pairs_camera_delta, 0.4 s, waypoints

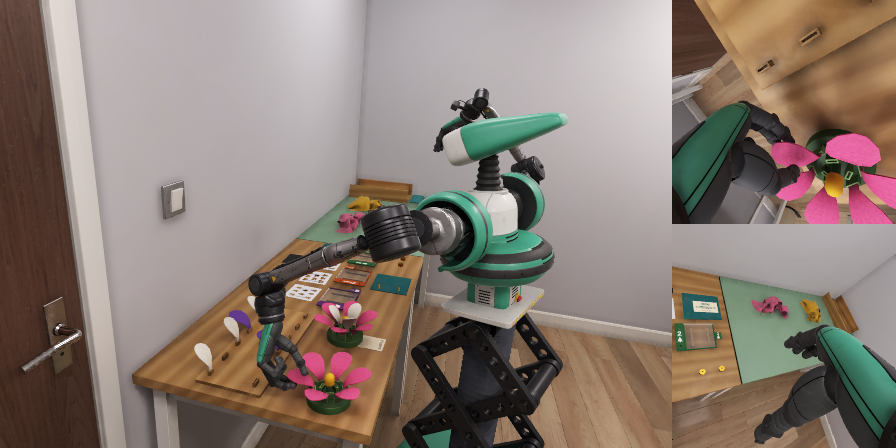R 416 -271 1648, -6 95 31, -53 -29 80, 96, tips 15 -12 123, 21 106 124, 4 106 125, -13 107 122, -28 104 102. L -88 343 996, 71 69 -10, 69 -72 -4, 21, tips 15 -28 124, 24 -64 125, 7 -65 125, -10 -40 65, -21 -39 59. Base. Camera 695, 5 -95 -30

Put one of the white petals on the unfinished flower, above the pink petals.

R: position x=-1 y=+0 z=+0 rotation rx=-0.5 ry=+0.0 rz=-0.2 | L: position x=-38 y=-53 z=-18 rotation rx=-1.5 ry=-4.7 rz=+9.6 grip=+1 thumb thumb_x=+0 thumb_y=+0 thumb_z=+0 index index_x=+0 index_y=+0 index_z=+0 middle middle_x=+0 middle_y=+0 middle_z=+0 ring ring_x=+0 ring_y=+0 ring_z=+0 little little_x=+0 little_y=+0 little_z=+1 | base forward=+0 left=+0 turn_left=+0.0
